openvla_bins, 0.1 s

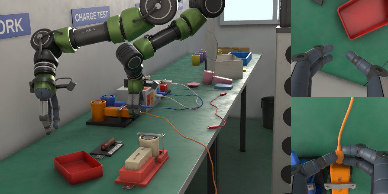R -30 64 1474, 3 97 22, -27 22 -94, 7, tips 0 -12 127, 12 13 130, -12 12 130. L -273 83 1140, 5 97 25, -1 25 -97, 24, tips 0 21 146, 12 -20 146, -12 -21 147. Base. Camera 1263, -5 -97 -24

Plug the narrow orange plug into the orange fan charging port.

126 127 129 128 128 128 0 128 128 128 128 128 128 128 128 128 128 128 128 128 128 128 50 128 128 128 128 128 128 128 128 128 128 128 128
